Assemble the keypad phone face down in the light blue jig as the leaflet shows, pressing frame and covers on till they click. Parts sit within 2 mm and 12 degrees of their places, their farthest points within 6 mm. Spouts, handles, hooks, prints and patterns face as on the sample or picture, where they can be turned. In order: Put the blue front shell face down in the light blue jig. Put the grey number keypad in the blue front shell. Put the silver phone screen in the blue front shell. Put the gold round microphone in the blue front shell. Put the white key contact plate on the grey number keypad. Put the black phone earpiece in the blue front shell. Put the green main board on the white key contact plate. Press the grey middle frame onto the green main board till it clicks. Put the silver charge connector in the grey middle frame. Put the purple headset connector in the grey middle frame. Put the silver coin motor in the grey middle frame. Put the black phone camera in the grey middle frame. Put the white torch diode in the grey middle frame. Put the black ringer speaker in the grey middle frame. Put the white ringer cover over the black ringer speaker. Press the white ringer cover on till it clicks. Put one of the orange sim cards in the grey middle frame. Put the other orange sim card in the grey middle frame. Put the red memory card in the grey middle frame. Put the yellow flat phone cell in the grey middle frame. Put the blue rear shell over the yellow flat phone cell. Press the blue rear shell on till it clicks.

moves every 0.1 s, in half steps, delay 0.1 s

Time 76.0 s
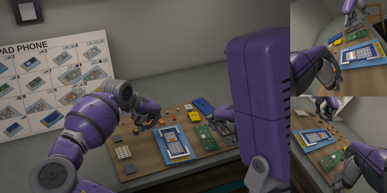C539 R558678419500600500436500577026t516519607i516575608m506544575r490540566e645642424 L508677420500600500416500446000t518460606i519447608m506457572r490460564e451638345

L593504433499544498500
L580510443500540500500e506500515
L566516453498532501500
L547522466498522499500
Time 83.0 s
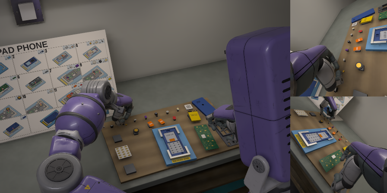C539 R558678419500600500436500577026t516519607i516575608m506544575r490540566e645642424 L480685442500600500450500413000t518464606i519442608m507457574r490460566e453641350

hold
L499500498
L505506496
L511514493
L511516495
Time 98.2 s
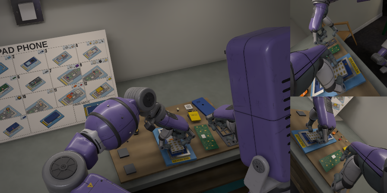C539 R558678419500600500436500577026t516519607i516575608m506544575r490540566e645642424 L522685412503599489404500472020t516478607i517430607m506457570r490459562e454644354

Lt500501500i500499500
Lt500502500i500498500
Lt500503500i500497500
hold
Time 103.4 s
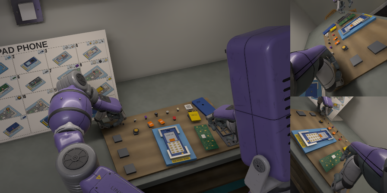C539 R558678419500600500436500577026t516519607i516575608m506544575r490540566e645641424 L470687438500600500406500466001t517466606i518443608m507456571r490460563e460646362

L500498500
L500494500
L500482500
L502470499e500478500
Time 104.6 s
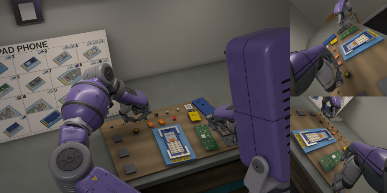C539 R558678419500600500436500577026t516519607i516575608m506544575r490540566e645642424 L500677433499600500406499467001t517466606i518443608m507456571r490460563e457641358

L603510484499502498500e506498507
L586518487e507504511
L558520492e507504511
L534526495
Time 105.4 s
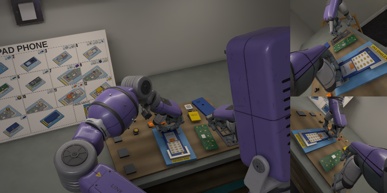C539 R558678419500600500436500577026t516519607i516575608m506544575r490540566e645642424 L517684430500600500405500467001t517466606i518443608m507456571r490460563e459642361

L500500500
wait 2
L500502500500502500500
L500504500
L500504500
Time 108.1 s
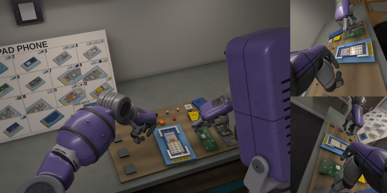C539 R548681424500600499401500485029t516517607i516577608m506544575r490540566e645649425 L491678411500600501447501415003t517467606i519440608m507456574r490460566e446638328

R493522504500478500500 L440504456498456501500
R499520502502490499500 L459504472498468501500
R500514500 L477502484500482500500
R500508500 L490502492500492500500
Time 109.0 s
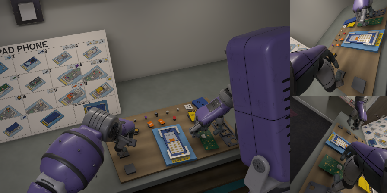C539 R548685424500600500402500478029t516517607i516577608m506544575r490540566e643651426 L484679406500600500466500406003t517467606i519440608m507456574r490460566e444640316

R501512502
R501510502
R500508500
R500506500
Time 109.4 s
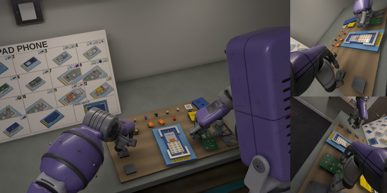C539 R548687425500600500402500478029t516517607i516577608m506544575r490540566e643652425 L484679406500600500466500406003t517467606i519440608m507456574r490460566e444640316

hold
hold
Rt500502500i500497500
Rt500505499i500495500
Rt501506500
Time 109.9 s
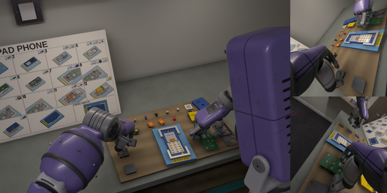C539 R548688425500600500402500478026t516518607i516575608m506544575r490540566e643652425 L484679406500600500466500406003t517467606i519440608m507456574r490460566e444640316

Rt500501500i500499500
Rt500502500i500498499m500500498r500500498
Ri500497499m500500497r500500497
Rt500503499m500500497
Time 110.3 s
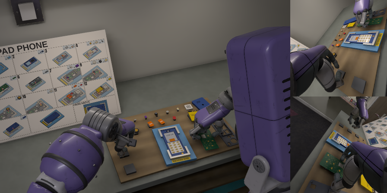C539 R548687425500600500402500478024t516520607i516574607m506544574r490540565e643652425 L484679406500600500466500406003t517467606i519440608m507456574r490460566e444640316

Rm500500497r500500497
Rm500500497r500500497
Rm500500497
Rm500500497r500501498
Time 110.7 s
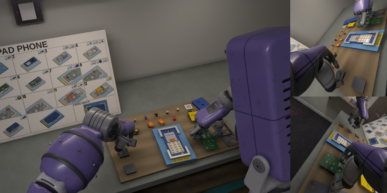C539 R548687425500600500402500478024t516520606i516574607m506544568r490541561e643652425 L484679406500600500466500406003t517467606i519440608m507456574r490460566e444640316

hold
R500498500
R500492500
R498480501
R498468501
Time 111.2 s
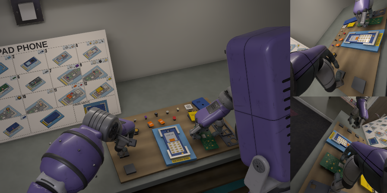C539 R548686425500600500402500478024t516520606i516574607m506544567r490541560e643652426 L484679406500600500466500406003t517467606i519440608m507456574r490460566e444640316

R498464499500506500500
R496462499500516500500
R491472498500532500500e502474499
R486482495500548500500
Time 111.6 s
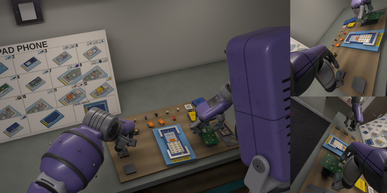C539 R547679425500600500401500486024t516520606i516574607m506544567r490541560e642647426 L484679406500600500466500406003t517467606i519440608m507456574r490460566e444640316

R480490495500562500500
R478496494500572500500
R476498494500576500500
R476500494500578500500
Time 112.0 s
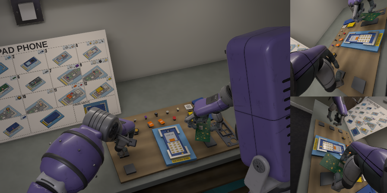C539 R543677423500600500406500533024t516520606i516574607m506544567r490541560e638643428 L484679406500600500466500406003t517467606i519440608m507456574r490460566e444640316

R476498494500578500500e433470519
R475500492500580500500e416466517
R475500492500580500500e406466513
R476500494500580500500
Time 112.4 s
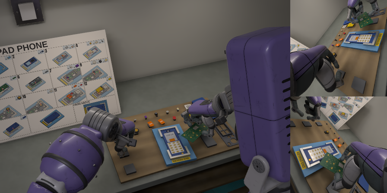C539 R537677422500600499444501583024t516520606i516574607m506544567r490541560e621637431 L484679406500600500466500406003t517467606i519440608m507456574r490460566e444640316

R476500494500578500500e398458499
R475500492500576500500e408426482
R475498492500578500500e409416469
R478498494502580499500e410424460
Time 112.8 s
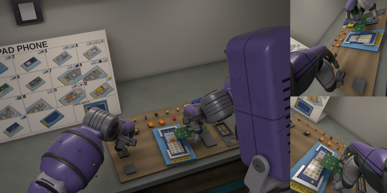C539 R532677421500600499499501600024t516520606i516574607m506544567r490541560e600624428 L484679406500600500466500406003t517467606i519440608m507456574r490460566e444640316

R478500496500578500500e415454463
R476500494500578500500e420470464
R476500494500578500500e421482464
R476500494500578500500e429482461
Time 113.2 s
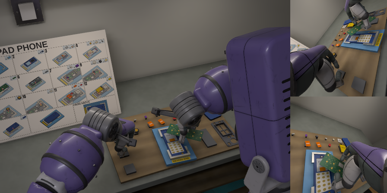C539 R528677420500600500547500588024t516520606i516574607m506544567r490541560e583616420 L484679406500600500466500406003t517467606i519440608m507456574r490460566e444640316

R476502494500578500500e434490462
R476502494500574500500e442520479
R478506494500568500500e451532487
R484514496500556500500e461520486
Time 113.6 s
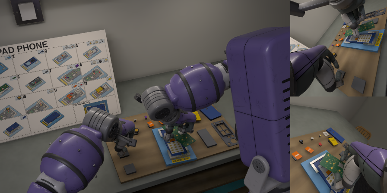C539 R522678418500600500590500544024t516520606i516574607m506544567r490541560e571618415 L484679406500600500466500406003t517467606i519440608m507456574r490460566e444640316

R491520496500538500500e474496480
R493522498500522500500e480480474
R496520501500510500500e486484481
R498516501e492496492
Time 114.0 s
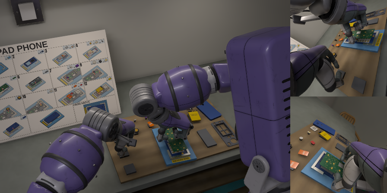C539 R520681418500600500597500526024t516520606i516574607m506544567r490541560e566616410 L484679406500600500466500406003t517467606i519440608m507456574r490460566e444640316

hold
hold
R500500500501500502500
hold
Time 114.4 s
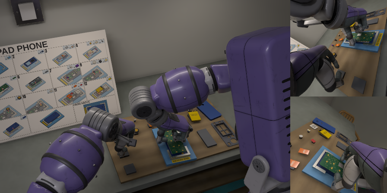C539 R520683418500600500597500525024t516520606i516574607m506544567r490541560e566616410 L484679406500600500466500406003t517467606i519440608m507456574r490460566e444640316

hold
R500504500
R500508500502502499500e494496493
R501508502e496494493
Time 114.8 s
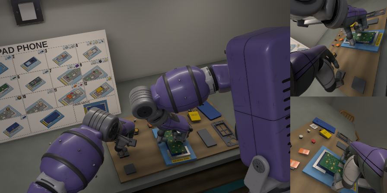C539 R520684418500600500597500525024t516520606i516574607m506544567r490541560e566616410 L484679406500600500466500406003t517467606i519440608m507456574r490460566e444640316

R500506500
hold
L500500500
hold
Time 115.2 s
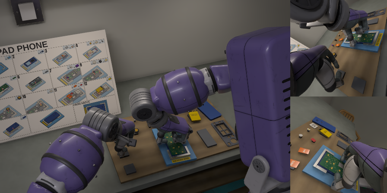C539 R520685418500600501597500524024t516520606i516574607m506544567r490541560e565616410 L484679406500600500466500406003t517467606i519440608m507456574r490460566e444640316

hold
Rt500501500i500498500r500500499
Rt500499500i500499500r500500499
Ri500501500r500500501
Rt499498500i500502500r500500501
Rt499498500i500503500
Rt500498500
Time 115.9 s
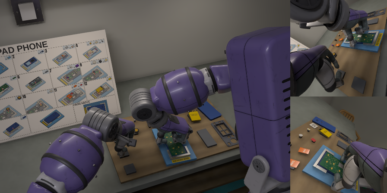C539 R520685418500600501597500524026t515518606i516575607m506544567r490541560e565616410 L484679406500600500466500406003t517467606i519440608m507456574r490460566e444640316

Ri499502500
Rm500500501
Rm500500503r500499502
hold
hold
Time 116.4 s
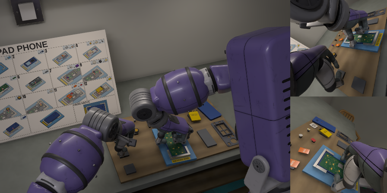C539 R520685418500600501597500524028t516517606i516577607m506544570r490540562e565616410 L484679406500600500466500406003t517467606i519440608m507456574r490460566e444640316

R500496500
R500492500t500499500
R500492500m500500501r500500501
Rt500503500i500497500m500499504r500500504
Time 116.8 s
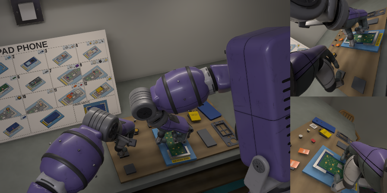C539 R520684418500600501597500524029t516517607i516577607m506544571r490540563e566615409 L484679406500600500466500406003t517467606i519440608m507456574r490460566e444640316

Rt501509500i501492500
Rt501508500i500496500m500500503
R499500498t501506498i501494498m500500499r500500499
Rt500497500i500498500m500501500r500499500
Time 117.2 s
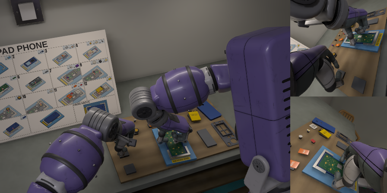C539 R520683418500600501597500524017t517525606i517571607m506543574r490540566e566615409 L484679406500600500466500406003t517467606i519440608m507456574r490460566e444640316

R499502496t500501500i500496501r500500501
Rt500500501i500496502m500500501r500500501
Rt501503500
R499500498498500501500t501504500i500498500
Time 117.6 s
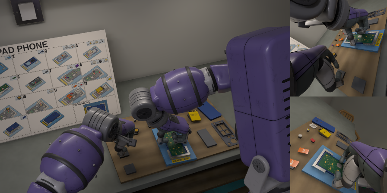C539 R520684417500600501597500524014t517525606i517566608m506544574r490540566e565615409 L484679406500600500466500406003t517467606i519440608m507456574r490460566e444640316

Rt501508497i502492496m500500499r500500498
R499502498t500501500i500500499m499500500r500500499
R499506498t500502499i500497498m500500499
R500508500t500498502i499504502m500500501r500500501
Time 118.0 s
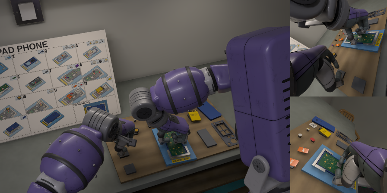C539 R520684417499600500597501524009t517529606i518563607m506543574r490540565e565616409 L484679406500600500466500406003t517467606i519440608m507456574r490460566e444640316

Rt500499501e496496495
hold
R500502500500498500500
Ri499503502
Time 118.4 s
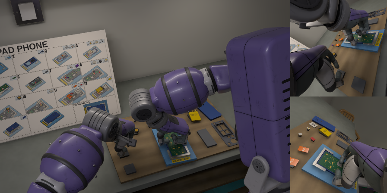C539 R520685417500600500597500525010t517528607i518564607m506543574r490540566e565615409 L484679406500600500466500406003t517467606i519440608m507456574r490460566e444640316

hold
R501500502
R501494502
R500488500i499503502e504502505
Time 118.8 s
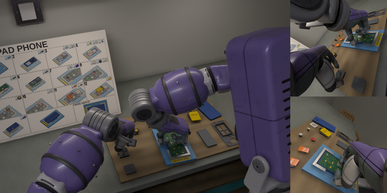C539 R520684417500600500597500525011t517528607i517566608m506543574r490540566e565615409 L484679406500600500466500406003t517467606i519440608m507456574r490460566e444640316

R500488500i500501500
Ri500499499
hold
hold
R500492500
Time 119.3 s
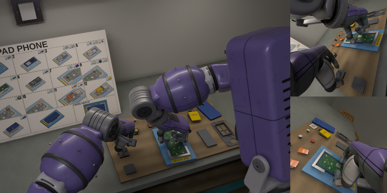C539 R520683417500600500597500525012t517528607i517566608m506543574r490540566e566615409 L484679406500600500466500406003t517467606i519440608m507456574r490460566e444640316

R502484499t500497500i500502500
R511480503t499492500i499507499
R522482506t499492501i499507500
R545486514500498500500t499495500
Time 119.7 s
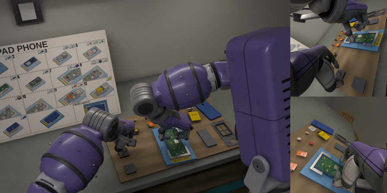C539 R523679418500600500597500525021t517522607i517572607m506543574r490540566e568612410 L483679406500600500466500406003t517467606i519440608m507456574r490460566e444640316

R568492521500496500500
R589496529500494500500
R602498532499492498500
R609500534499492498500
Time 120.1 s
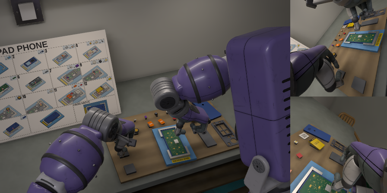C539 R540678423499600500596500529023t516520607i516574608m506543574r490540566e586608417 L484679406500600500466500406003t517467606i519440608m507456574r490460566e444640316

R609504532499494498500
R595508528499496498500
R579514524499496498500e575500510
R552522517500496500500
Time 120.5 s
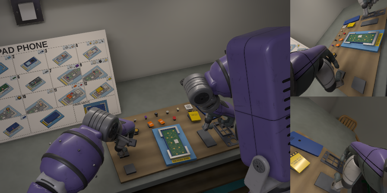C539 R561680429500600500594500533023t516520607i516574608m506544574r490540566e606607421 L484679406500600500466500406003t517467606i519440608m507456574r490460566e444640316

R530528510e530518512
R514526505e512522513
R504518501499500498500
R500510500
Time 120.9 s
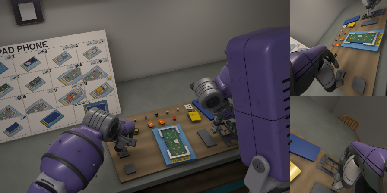C539 R565685431500600500594500534023t516520607i516574608m506544574r490540566e609611423 L484679406500600500466500406003t517467606i519440608m507456574r490460566e444640316

hold
hold
hold
R500504500
R498510501
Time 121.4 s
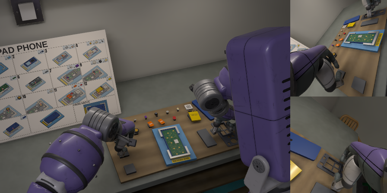C539 R565686431500600500594500534023t516520607i516574608m506544574r490540566e609611423 L484679406500600500466500406003t517467606i519440608m507456574r490460566e444640316

R498512499
R498510501
R500508500
R500506500
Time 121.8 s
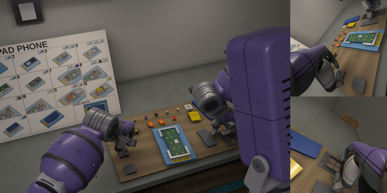C539 R565688431500600500594500534023t516520607i516574608m506544574r490540566e608612424 L484679406500600500466500406003t517467606i519440608m507456574r490460566e444640316

hold
hold
Rt501505500i501495500
hold
Ri501495500
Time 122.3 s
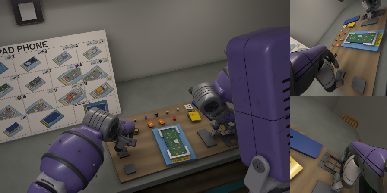C539 R565688431500600500594500534020t517522607i517571608m506544574r490540566e608612424 L484679406500600500466500406003t517467606i519440608m507456574r490460566e444640316

Rt500500499i500499499
Rt499503498i500496498m500500498r500500498
Rm500500497r500500497
Rt500504499m500500497
Rt501505499i501495499m500500497r500500497
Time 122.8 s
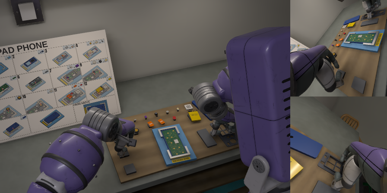C539 R565688431500600500594500534020t516522606i517571607m506544572r490540563e608612424 L484679406500600500466500406003t517467606i519440608m507456574r490460566e444640316

Rm500500497r500500497
Rt501506498i501494498m500500497
Rm500500497r500500497
R500498500
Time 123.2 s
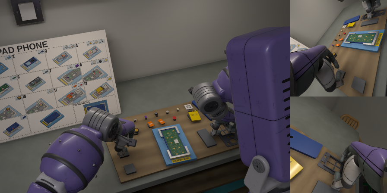C539 R565688431500600500594500534020t517522606i517571608m506544569r490540561e608612424 L484679406500600500466500406003t517467606i519440608m507456574r490460566e444640316

R500496500m500500497r500501497
R500486500
R500472500m500500497r500501498
R498462501500496500500
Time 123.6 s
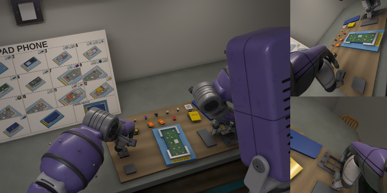C539 R565685431500600500594500534020t517522606i517571608m506544565r490541557e609611423 L484679406500600500466500406003t517467606i519440608m507456574r490460566e444640316

R496458499500490500500
R489462497500478500500t500506498m500501498r500501499
R479474493500462500500
R473486491500446500500e500486492
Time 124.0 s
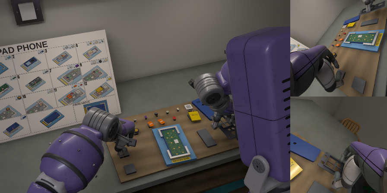C539 R562677430500600500587500549020t517522606i517571608m506545563r490542556e610607421 L484679406500600500466500406003t517467606i519440608m507456574r490460566e444640316

R466494491500432500500e504488493
R463498487500424500500e510500499
R461498488500424500500e518522514
R462500490500426500500e522530519
